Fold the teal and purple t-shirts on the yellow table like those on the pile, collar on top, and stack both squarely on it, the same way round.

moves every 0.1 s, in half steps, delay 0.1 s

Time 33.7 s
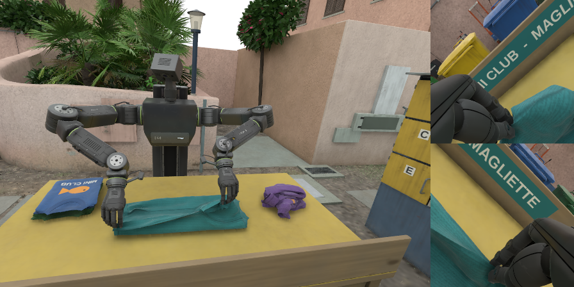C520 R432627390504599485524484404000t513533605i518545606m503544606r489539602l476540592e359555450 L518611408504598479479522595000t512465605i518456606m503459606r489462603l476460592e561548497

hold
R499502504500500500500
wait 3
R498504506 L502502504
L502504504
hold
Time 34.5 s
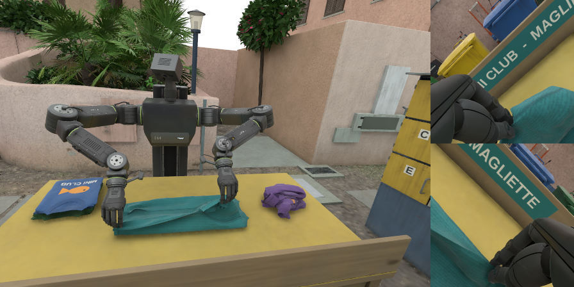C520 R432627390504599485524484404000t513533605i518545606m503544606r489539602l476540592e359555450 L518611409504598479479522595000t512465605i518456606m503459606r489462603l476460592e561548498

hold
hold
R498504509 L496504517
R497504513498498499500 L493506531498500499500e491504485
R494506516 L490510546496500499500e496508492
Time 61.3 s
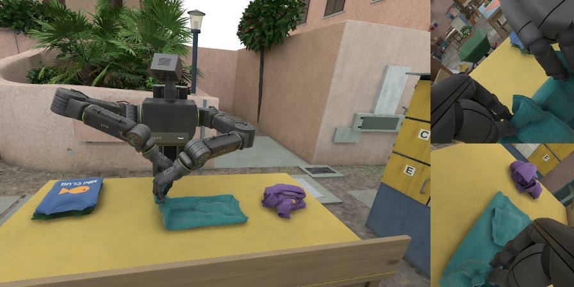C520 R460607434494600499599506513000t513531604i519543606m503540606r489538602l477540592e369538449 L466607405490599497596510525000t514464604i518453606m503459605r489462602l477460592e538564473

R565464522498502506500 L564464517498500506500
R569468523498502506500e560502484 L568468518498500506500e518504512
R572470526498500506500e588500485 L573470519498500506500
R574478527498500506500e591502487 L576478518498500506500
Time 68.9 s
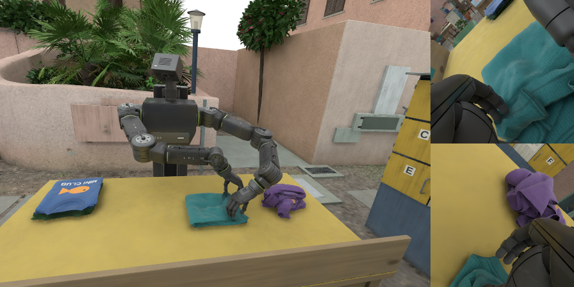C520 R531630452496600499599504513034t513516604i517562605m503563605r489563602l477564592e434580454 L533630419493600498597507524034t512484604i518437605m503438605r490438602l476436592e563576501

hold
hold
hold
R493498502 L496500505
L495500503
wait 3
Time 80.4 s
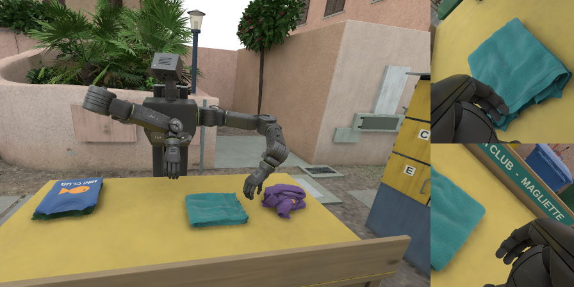C520 R468607447500600499521499402034t513516604i517562605m503563605r489563602l477564592e398532446 L551618437513599505593486534034t512484604i518438605m503438605r490438602l476436592e571559518

R499436504e490454497 L496434505e488448459
R499440504e491456495 L496438505e486448457
R498442506e491456495 L496442505e486448457
R499446504e492460494 L498446506e487450456
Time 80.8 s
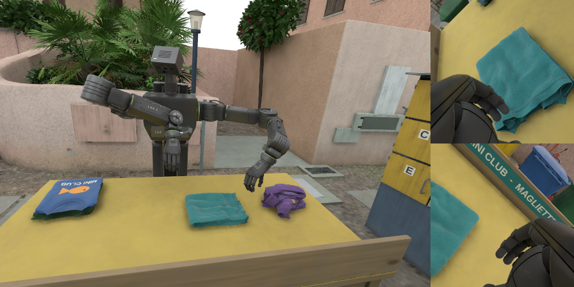C520 R468598447500600499521499402034t513516604i517562605m503563605r489563602l477564592e398525446 L551609437513599505593486534034t512484604i518438605m503438605r490438602l476436592e572553519

R499446504e492458494 L499444504e487450456
R499444504e492458494 L499444504e487450456
R498448506e492460494 L497446503e486450454
R498458506e495466491 L496456505e486454454
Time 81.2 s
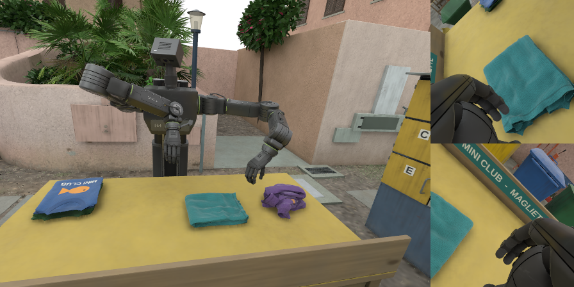C520 R468589447500600499521499402034t513516604i517562605m503563605r489563602l477564592e398516446 L551600437513599505593486534034t512484604i518438605m503438605r490438602l476436592e572544519

Re495482491 Le486468454
hold
R499498504
hold
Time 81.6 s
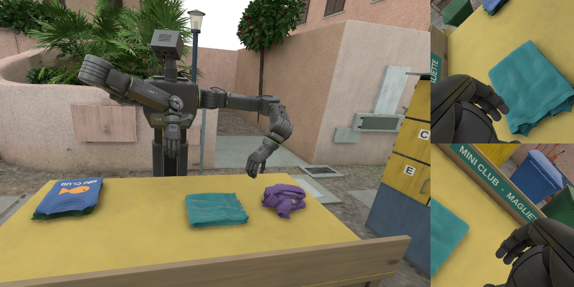C520 R468584447500600499521499402034t513516604i517562605m503563605r489563602l477564592e399510446 L551595437513599505593486534034t512484604i518438605m503438605r490438602l476436592e572537519

hold
hold
hold
B498505495
B495513486
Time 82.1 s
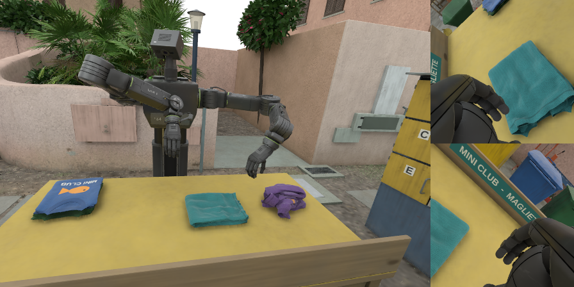C520 R468584447500600499520499402034t513516604i517562605m503563605r489563602l477564592e399510446 L550595437514599505593485534034t512484604i518438605m503438605r490438602l476436592e572537519

B492523475
L504500508 B489532466
B486541457
B483549449
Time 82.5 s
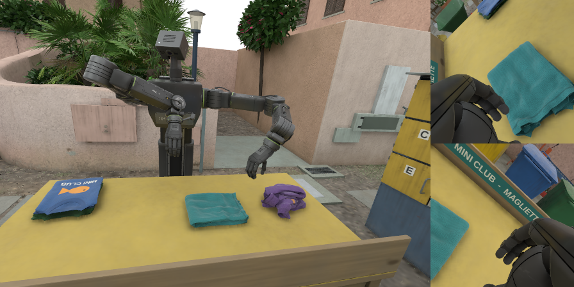C520 R470584451500600499511499401034t513516604i517562605m503563605r489563602l477564592e401510457 L551595434514599504596485525034t512484604i518438605m503438605r490438602l476436592e580537513

B481555443
B479560436
B478562432
L467504478 B479563432
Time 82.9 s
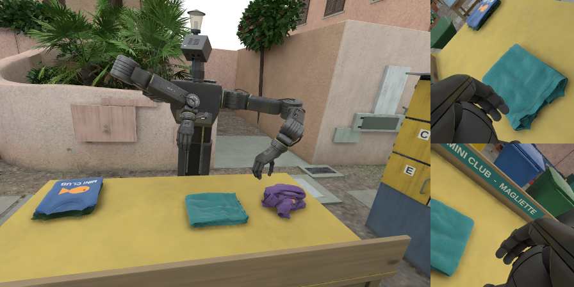C520 R479583462499600499494499400034t513516604i517562605m503563605r489563602l477564592e403511479 L555595430513599501599487508034t512484604i518438605m503438605r490438602l476436592e592537496

B481563434
B482562436
B482559439
B482555444
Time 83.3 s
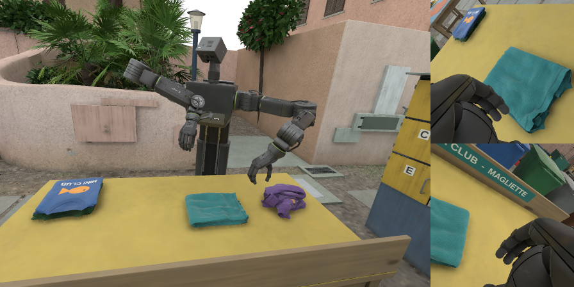C520 R484584468500600500475499403034t513516604i517562605m503563605r489563602l477564592e414512500 L553595422514599499598486489034t512484604i518438605m503438605r490438602l476436592e603537480

B484548450
B487540458
B490530468
B493522476
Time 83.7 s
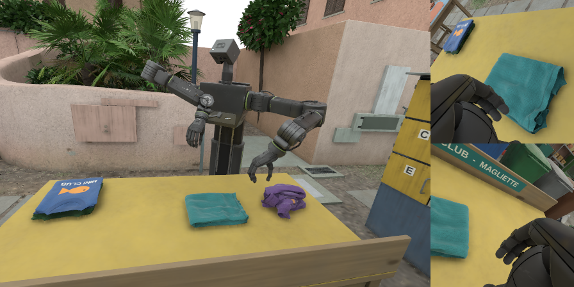C520 R489583474500600499463499407034t513516604i517562605m503563605r489563602l477564592e426512512 L552594420514599496596485477034t512484604i518438605m503438605r490438602l476436592e608538468

B496513486
hold
hold
hold
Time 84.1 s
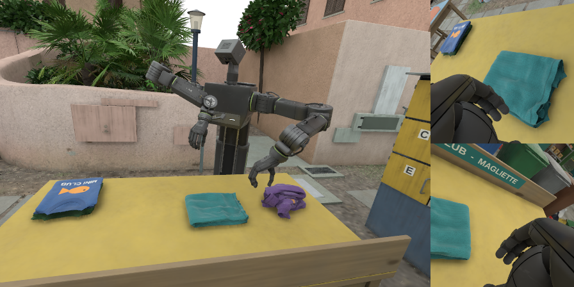C520 R491583473499600499461499408034t513516604i517562605m503563605r489563602l477564592e428512514 L552595417514599496596486474034t512484604i518438605m503438605r490438602l476436592e609537466

hold
hold
hold
hold
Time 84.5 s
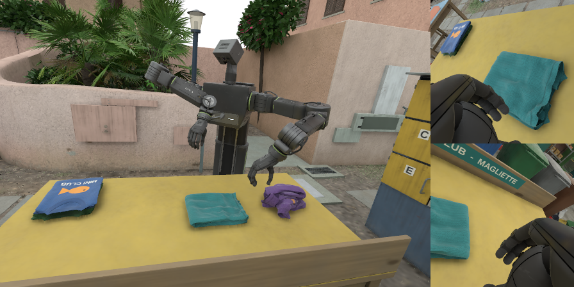C520 R491584472499600500461499408034t513516604i517562605m503563605r489563602l477564592e429512513 L552595417514599497596486474034t512484604i518438605m503438605r490438602l476436592e609538466

hold
hold
hold
hold
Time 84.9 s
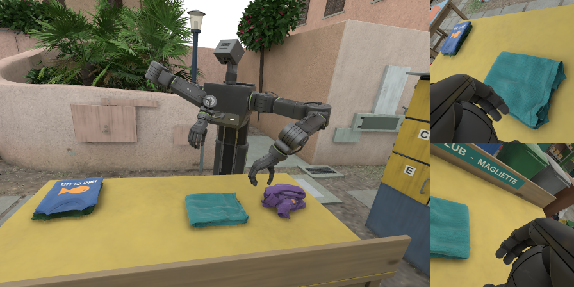C520 R491583473499600499461499408034t513516604i517562605m503563605r489563602l477564592e429512513 L552594417514599496596485474034t512484604i518438605m503438605r490438602l476436592e609538466

hold
hold
R491504485500506500500e533484486 L464502496500498500500
R487506469500514500500e545472483 L431502490500494503500
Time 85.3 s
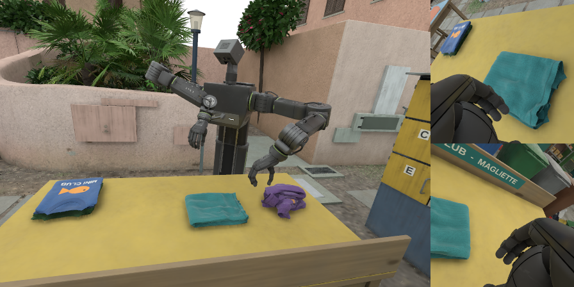C520 R491583473499600499461499408034t513516604i517562605m503563605r489563602l477564592e429512513 L552595417514599496596486474034t512484604i518438605m503438605r490438602l476436592e609538466

R482508449500522500500e559466479 L395504483500492503500
R480512439500526500500e566466477 L374508479501490506500
R478518432500530500500e571472473 L362510479501488506500
R478522432498532499500e574480470 L356514480499486507500
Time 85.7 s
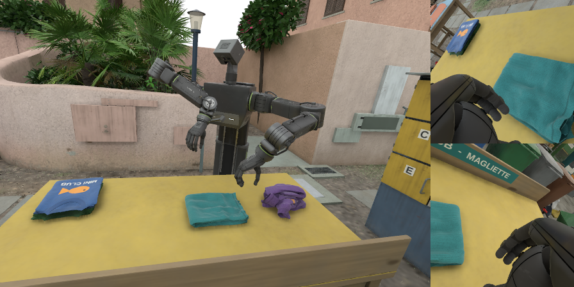C520 R488585464499600500449500414034t513516604i517562605m503563605r489563602l477564592e435508511 L534595415512599498597488479034t512484604i518438605m503438605r490438602l476436592e598538460

R479530431498536499500e571500465 L353516480499486507500
R478536432498538499500e566520461 L356522480501486508500
R479546434500540500500e560538459 L363526480501484508500
R480554439500540500500 L372530480501484508500
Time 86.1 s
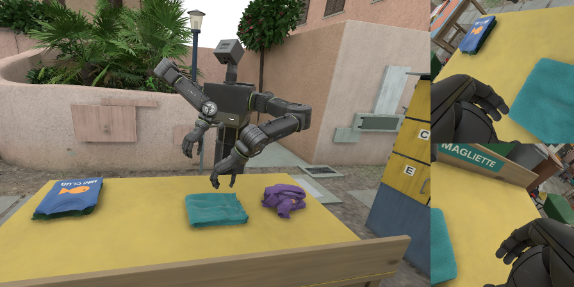C520 R486589455500600500435500424034t513516604i517562605m503563605r489563602l477564592e441508508 L515597412509600499599491486034t512484604i518438605m503438605r490438602l476436592e585539456

R482560446500542500500e552564460 L388536482499482507500
R486564454498542499500e545576462 L402540484499482507500
R488568464498542499500 L421542486498484509500
R490570471497540500500 L436546489501484508500
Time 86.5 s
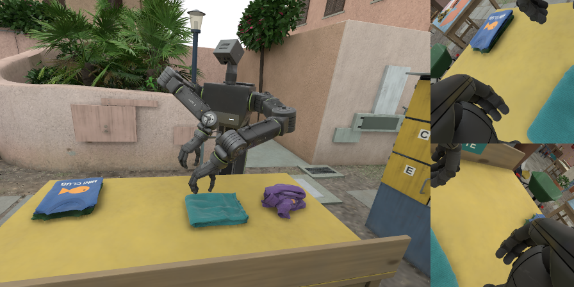C520 R483599446500600500418500443034t513516604i517562605m503563605r489563602l477564592e447521501 L496603410505600500600495496034t512484604i518438605m503438605r490438602l476436592e567544454

R492572481499538502500e557558475 L455546491501486508500
R495572488500532500500e558552477 L471550494499486507500
R496574492500522500500e548554483 L484558494499490504500
R497576497e533558488 L493570496
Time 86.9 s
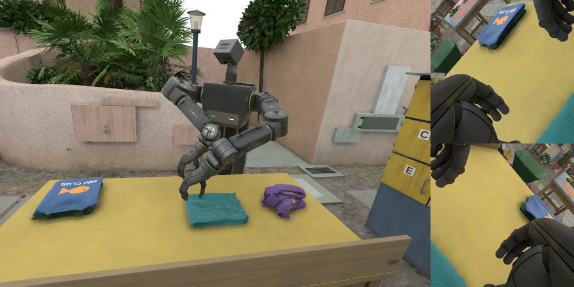C520 R483609444500600500409500458034t513516604i517562605m503563605r489563602l477564592e452528499 L491609409501600500600499503034t512484604i518438605m503438605r490438602l476436592e564548454

R496578499 L495576496
R496574499 L494576498
R497554500e519548495 L495556496
L497534497
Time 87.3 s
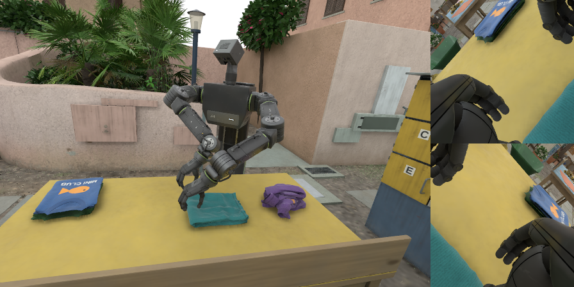C520 R483621443500600500408500461034t513516604i517562605m503563605r489563602l477564592e455539497 L490621409500600500600500504034t512484604i518438605m503438605r490438602l476436592e560556456

hold
R498506499
hold
R497504497
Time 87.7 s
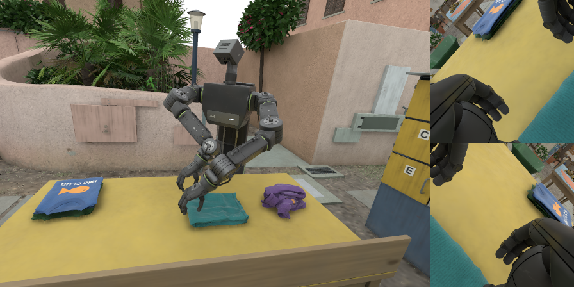C520 R483622444500600500408500461034t513516604i517562605m503563605r489563602l477564592e455541497 L491622409500600500600500504034t512484604i518438605m503438605r490438602l476436592e560556456

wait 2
R496504499 L495504496
R493504496 L495506493
R492506494 L494506492
hold
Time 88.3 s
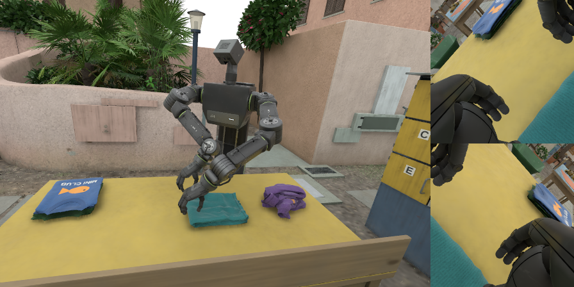C520 R482622443500600500408500461034t513516604i517562605m503563605r489563602l477564592e455541497 L490622409500600500600500504034t512484604i518438605m503438605r490438602l476436592e559557456

L495506493
hold
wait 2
R491508498501502496500 L493508496500500497500
R485514496502502494500e497512503 L488514495499500494500
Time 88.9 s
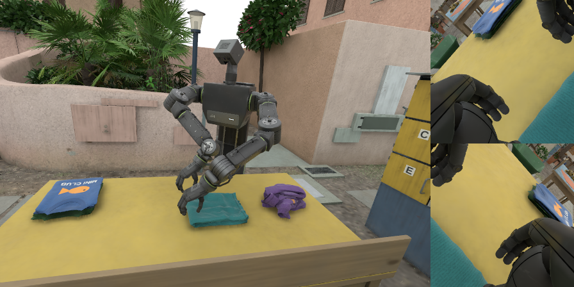C520 R482623443500600500408500461034t513516604i517562605m503563605r489563602l477564592e455541497 L490623408500600500600500504034t512484604i518438605m503438605r490438602l476436592e559557456

R481522495503502490500e492522504 L483524496500500490500
R479528493505500488500e486530507 L481530495500500487500
R481532495506500487500e491532505 L481536495501500486500
R485536496505500488500e496538505 L484540494500500487500
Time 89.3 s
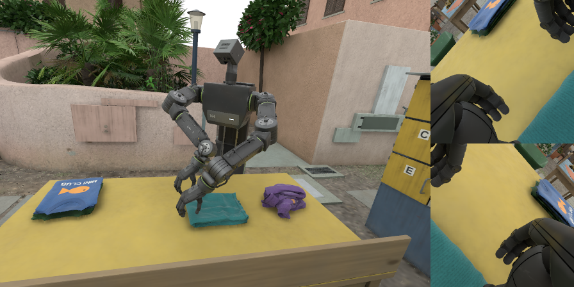C520 R480626442505600502408505462034t513516604i517562605m503563605r489563602l477564592e451546499 L488625408505600500600495504034t512484604i518438605m503438605r490438602l476436592e552558458

R490540497503500490500e502540504 L488542493500500490500
R494542498504500493500e505546507 L492544494499500492500
R496540499e512546505 L494542492
R496536499e511540506 L494538492
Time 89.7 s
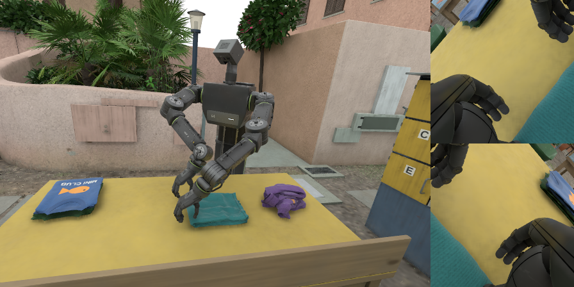C520 R479630442510599504408511462034t513516604i517562605m503563605r489563602l477564592e449550500 L488631408510599501599490504034t512484604i518438605m503438605r490438602l476436592e546561460

R496526499 L494528492
hold
hold
L495508493
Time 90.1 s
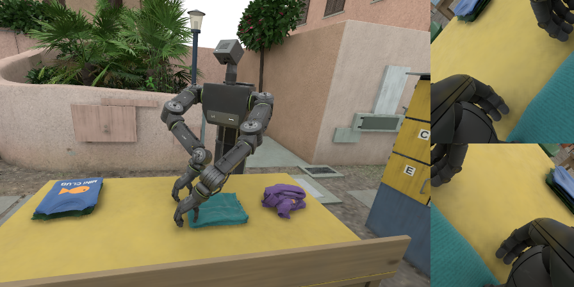C520 R479635442511599505408512462034t513516604i517562605m503563605r489563602l477564592e449556501 L487635408511599500599489504034t512484604i518438605m503438605r490438602l476436592e542563462

hold
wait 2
R498506499 L495508493
R498508499 L495510493t500500501
R498510499 L496512492
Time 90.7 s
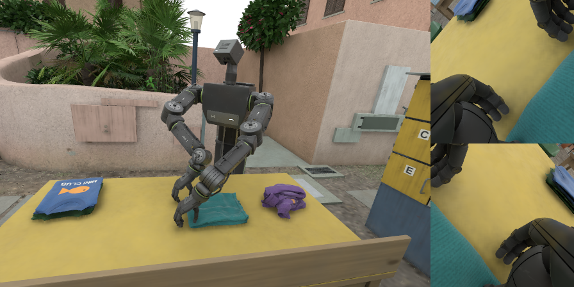C520 R479635442511599505408512462034t513516604i517562605m503563605r489563602l477564592e449556501 L487635408512599500599488504034t512484604i518438605m503438605r490438602l476436592e542563462

R498510499 L496514492
R498510499 L495514493
R498510499
R498512499
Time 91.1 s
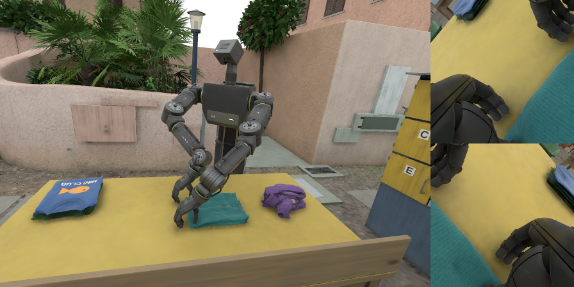C520 R479636442511599505408512462034t513516604i517562605m503563605r489563602l477564592e450557501 L488636408512599500599488504034t512484605i518438605m503438605r490438602l476436592e541564463

L495510491
Lt501500499
L495510491
Rt501500501
